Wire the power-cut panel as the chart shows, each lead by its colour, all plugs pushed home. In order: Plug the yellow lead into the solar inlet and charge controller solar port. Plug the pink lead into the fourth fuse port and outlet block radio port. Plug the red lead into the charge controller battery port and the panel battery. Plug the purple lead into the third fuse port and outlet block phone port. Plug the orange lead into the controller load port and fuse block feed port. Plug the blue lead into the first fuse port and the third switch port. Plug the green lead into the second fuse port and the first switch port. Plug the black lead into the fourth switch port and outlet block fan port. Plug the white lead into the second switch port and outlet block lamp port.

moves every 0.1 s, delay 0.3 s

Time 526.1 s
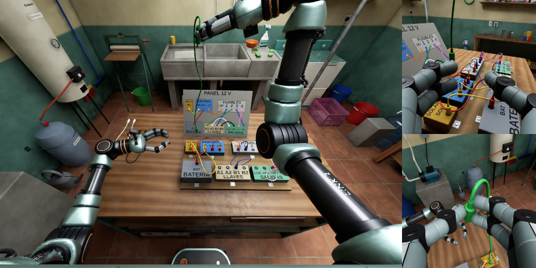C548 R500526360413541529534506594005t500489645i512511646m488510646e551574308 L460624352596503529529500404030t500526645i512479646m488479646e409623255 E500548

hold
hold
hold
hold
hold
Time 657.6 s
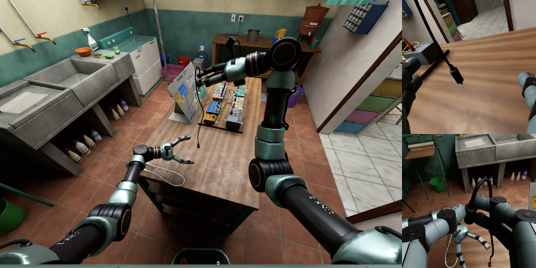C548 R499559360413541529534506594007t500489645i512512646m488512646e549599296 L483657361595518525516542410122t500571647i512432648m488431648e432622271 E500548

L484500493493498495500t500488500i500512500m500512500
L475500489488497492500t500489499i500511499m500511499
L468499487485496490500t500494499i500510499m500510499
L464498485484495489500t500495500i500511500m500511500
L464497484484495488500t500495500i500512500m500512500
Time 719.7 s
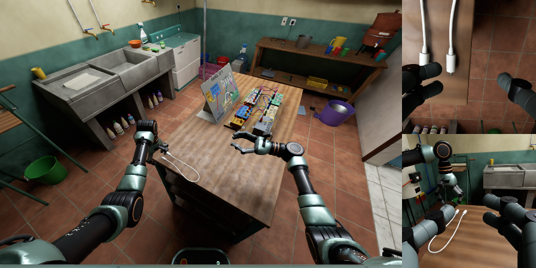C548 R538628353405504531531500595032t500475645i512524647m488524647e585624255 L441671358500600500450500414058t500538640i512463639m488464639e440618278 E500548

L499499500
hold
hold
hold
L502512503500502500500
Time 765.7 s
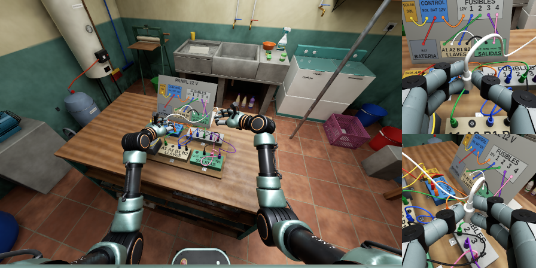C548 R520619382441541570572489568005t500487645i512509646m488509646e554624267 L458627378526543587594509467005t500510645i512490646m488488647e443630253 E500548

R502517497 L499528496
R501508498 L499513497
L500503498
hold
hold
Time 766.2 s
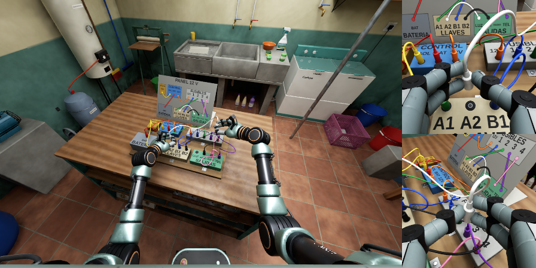C548 R521634382441541570573489567005t500487645i512509646m488509646e555626262 L457651377526543587594509468005t500510645i512490646m488488647e442631246 E500548

hold
hold
L500498500
hold
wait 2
L500504499498500502500
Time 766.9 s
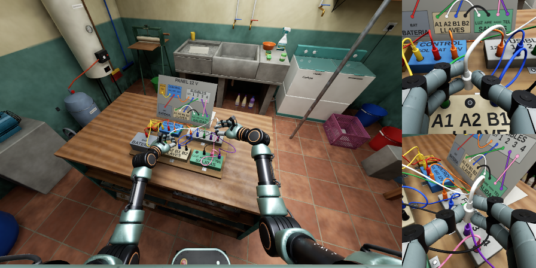C548 R521634382441541570573489567005t500487645i512509646m488509646e555626262 L457652377526543587594509468005t500510645i512490646m488488647e442631246 E500548

L500510499497501504500
L501515499496501504500
L501519498496501504500
L501516498497501503500
L500512498
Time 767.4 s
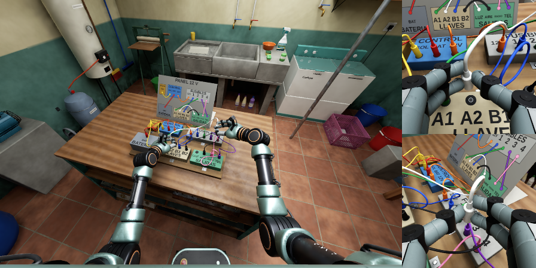C548 R521634382441541570573489567005t500487645i512509646m488509646e555626262 L457655377525546585594511467005t500510645i512490646m488488647e442631247 E500548

hold
L500501499
hold
hold
L500499499
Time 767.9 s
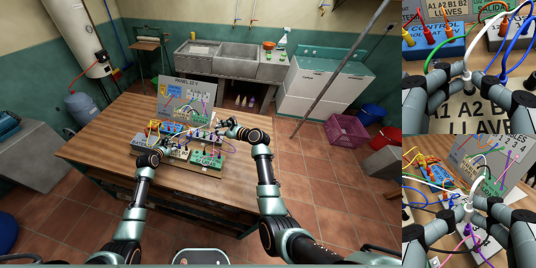C548 R521634382441541570573489567005t500487645i512509646m488509646e555626262 L458662376524550583593513465005t500510645i512490646m488488647e443631248 E500548

L500500499
L500502499
L500503499
L500503499
L500503499
L500503499
L500499499
hold
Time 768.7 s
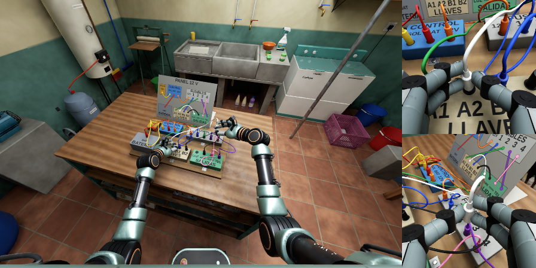C548 R521634382441541570573489567005t500487645i512509646m488509646e555626263 L458663377524550583593513465005t500510645i512490646m488488647e443631248 E500548

hold
hold
L500499499
hold
hold
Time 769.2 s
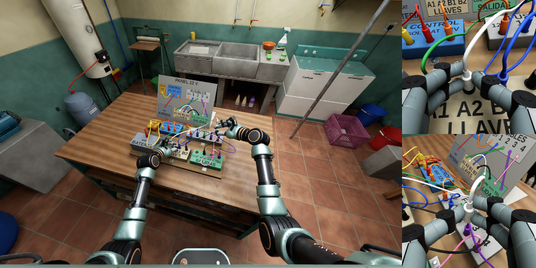C548 R521634382441541570573489567005t500487645i512509646m488509646e555626262 L458663376524550583593513465005t500510645i512490646m488488647e443631248 E500548

L500501499
L500504499
L500506498
L499508498
L499509498499501500500
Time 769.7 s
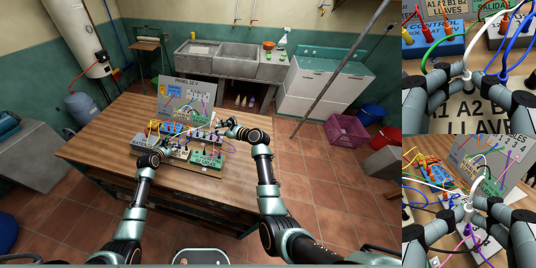C548 R521634382441541570573489567005t500487645i512509646m488509646e555626263 L458663377524550583593513465004t500510645i512490646m488488647e443631248 E500548

L500511498
L500512498
L500514498
L499513498
hold
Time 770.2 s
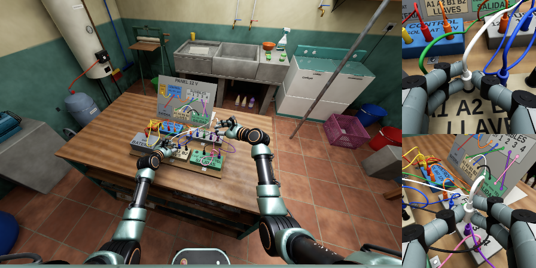C548 R521634382441540570573489567005t500487645i512509646m488509646e555626263 L458664377525549584593513465004t500510644i512490646m488487647e442631249 E500548

hold
hold
L500505498499500500500t500483492m500516494
L500500499t500490495i500508496m500510496
L500499499t500503500i500498499m500500499
L500500499500501500500t500511501i500491500m500493500
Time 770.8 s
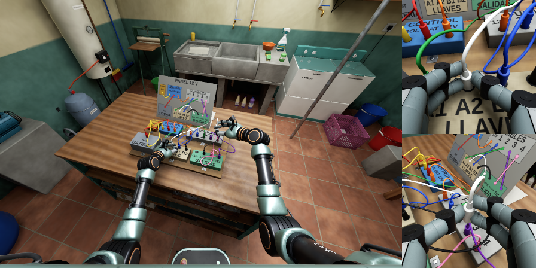C548 R521634382441540570573489567005t500487645i512509646m488509646e555626264 L457666377525549584593514465004t500510644i512490647m488487647e442631249 E500548

Lt500512501i500490500m500493500
L499498497t500511501i500490500m500493500
L496489488t500504500i500495500m500497500
L493480478i500499500
L492467472t500499500
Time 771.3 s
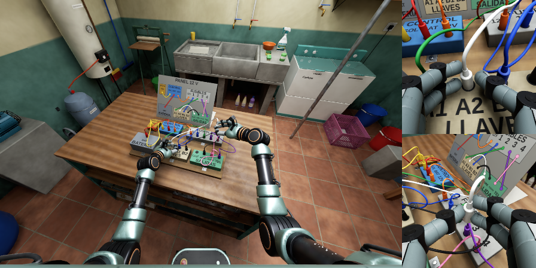C548 R521634382441541570573489567005t500487645i512509646m488509646e555626262 L458666376525549583592513464018t500518645i512484646m488483647e442631248 E500548

L493456473t500499500
L492449479501501499500
L490447484500502499500t500503500i500497500m500496500
L483453480499506498500
L477463474499510498500
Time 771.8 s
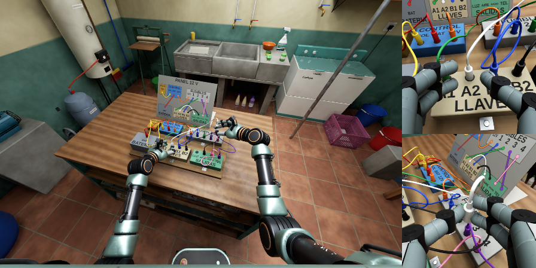C548 R521634382441541570573489567005t500487645i512509646m488509646e555626263 L455653366525549583592514464025t500522645i512479646m488480646e440632238 E500548

L479472467496513497500
L486479463494515497500t500501500
L492483463492515498500
L497488468492513498500
L500492475493510498500
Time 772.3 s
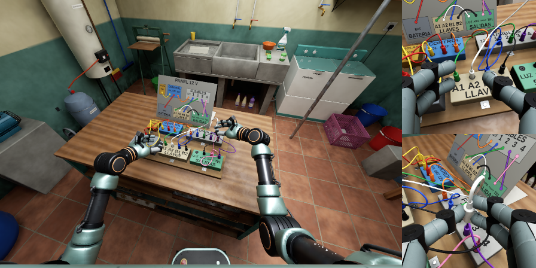C548 R521634382441541570573489568005t500487645i512509646m488509646e555626262 L446631353537550578587509452031t500524645i512477646m488476647e412628233 E500548

L501496487496505499500
L501498495
hold
hold
hold
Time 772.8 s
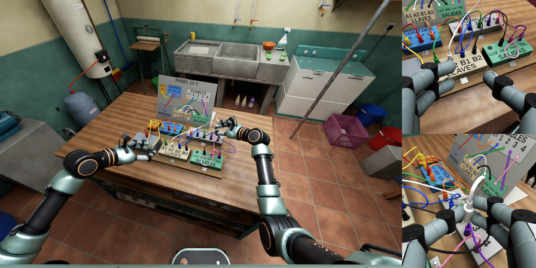C548 R521634382441541570573489567005t500487645i512509646m488509646e556626263 L444626339553558562576500435032t500525645i512476646m488476647e385612231 E500548

B500505497
B501512493
B502521489
B502529485
B503537480
B504544475
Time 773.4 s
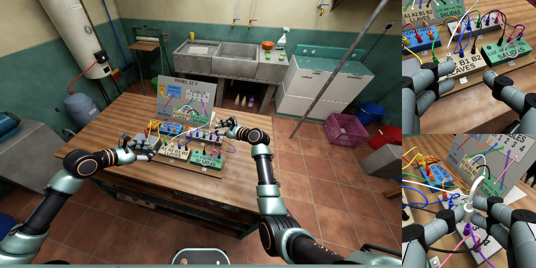C548 R521634382441540570573489567005t500487645i512509646m488509646e554626263 L444625339553558562576500435032t500525645i512476646m488476647e383612231 E500548

B505550472
B505556469
B506560467
B507566463
B507567462
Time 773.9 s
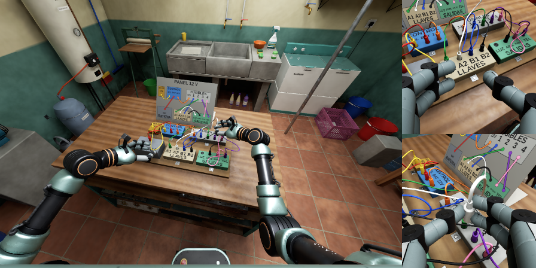C548 R521634382441541570573489567005t500487645i512509646m488509646e553626263 L444625339553558562576500435032t500525645i512476646m488476647e382612232 E500548

B507569461
B508571461
B508572460
B507571461
B507569462
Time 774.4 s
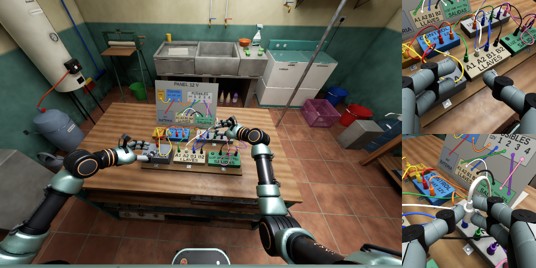C548 R522634382441541570573489567005t500487645i512509646m488509646e556626263 L444626339553558562576500435032t500525645i512476646m488476647e386612231 E500548

B507568462
B507564464
B506559467
B505555469
B505549472
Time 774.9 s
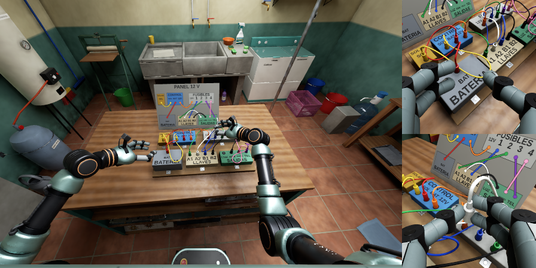C548 R521634382441541570573489567005t500487645i512509646m488509646e556626263 L444626339553558562576500435032t500525645i512476646m488476647e385612231 E500548

B504541477
B503534481
B502527485
B501518490
B501510495
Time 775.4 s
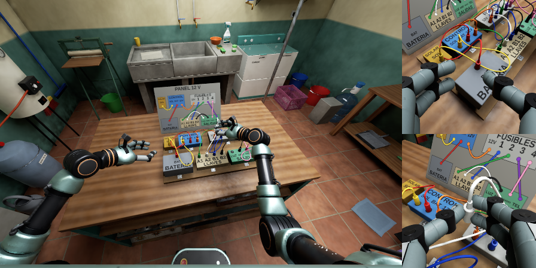C548 R522634382442541570573488567005t500487645i512509646m488509646e557626263 L445626339553557562576500435032t500525645i512476646m488476647e387612231 E500548

hold
hold
hold
hold
hold
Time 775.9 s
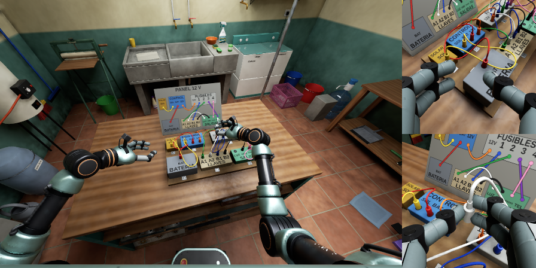C548 R522634382442541570573489567005t500487645i512509646m488509646e557626263 L445626339553558562576500435032t500525645i512476646m488476647e386612231 E500548

R510509501499507500500
R523520502498515500500
R536529497498522499500
R544532490499525499500
R544529476501524499500
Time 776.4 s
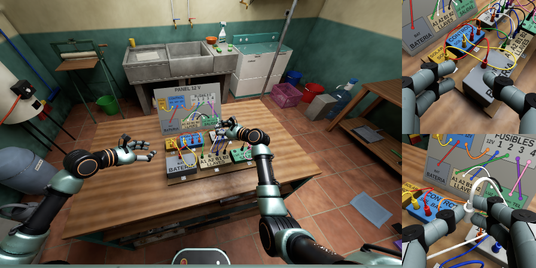C548 R525637383446542574577489562005t500487645i512509646m488509646e556627260 L444626339553558562576500435032t500525645i512476646m488476647e385612231 E500548

R538521464503519499500
R527511462503512500500
R514503471
R506500484
hold
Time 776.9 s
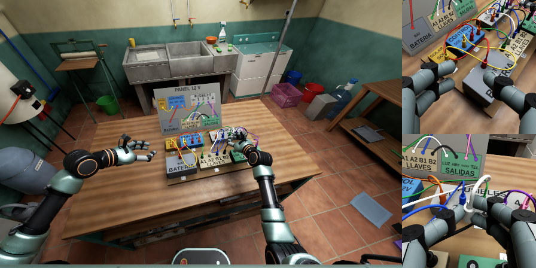C548 R545651372478541588595488529005t500487645i512509646m488509646e558632239 L444626339553558562576500435032t500525645i512476646m488476647e385612231 E500548

hold
hold
hold
R500499498
R501500498
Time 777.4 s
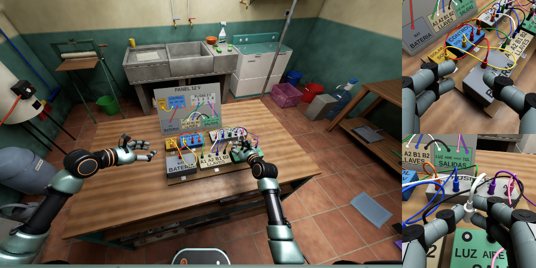C548 R548652367479541589595488527005t500487645i512509646m488509646e559632235 L444626339553558562576500435032t500525645i512476646m488476647e385612231 E500548

R502500498
hold
hold
hold
R501504500499501499500
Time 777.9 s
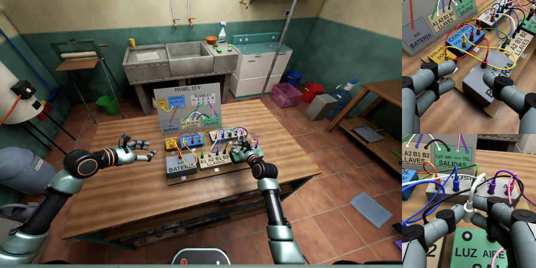C548 R548652367479541589595488527005t500487645i512509646m488509646e560632235 L444626339553558562576500435032t500525645i512476646m488476647e385612231 E500548

R501511500497501499500
R500516500496500499500
R501518501496500499500
R501516500497500499500
R501512499498500500500
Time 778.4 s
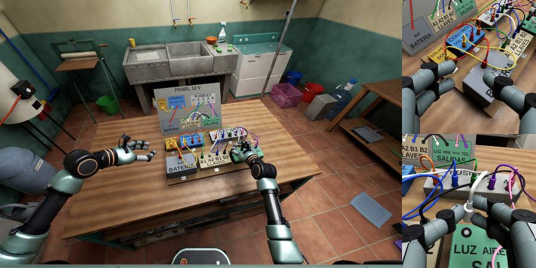C548 R548655367481543588596488527005t500487645i512509646m488509646e559632235 L444626339553558562576500435032t500525645i512476646m488476647e385612231 E500548

hold
R501501499
hold
hold
hold
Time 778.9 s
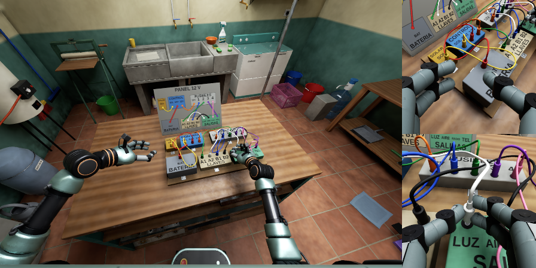C548 R548662367481547586595489528005t500487645i512509646m488509646e559632237 L444626339553558562576500435032t500525645i512476646m488476647e385612231 E500548

hold
R501499500
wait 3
R500499499
R500500498
R500501498
R500503498
R500504499
R500503499
R501502499
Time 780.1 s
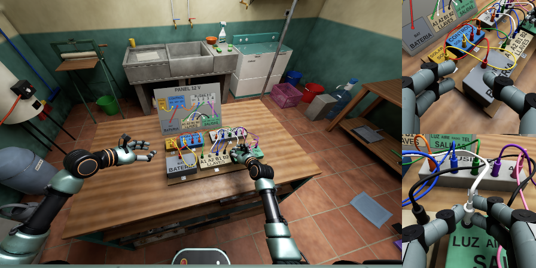C548 R548663367481547586595488528005t500487645i512509646m488509646e559632237 L444626339553558562576500435032t500525645i512476646m488476647e385612231 E500548

hold
R501499499
hold
hold
hold
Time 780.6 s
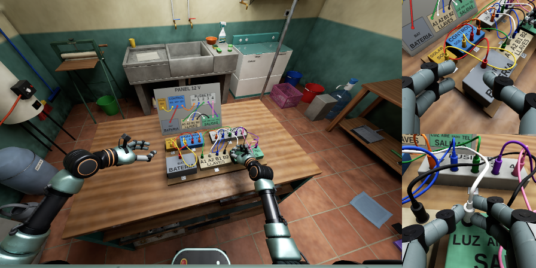C548 R548664367481547586595489528005t500488645i512509646m488509646e559632237 L444626339553558562576500435032t500525645i512476646m488476647e385612231 E500548

hold
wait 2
R501501499
R501503499
R501505498
R501507498
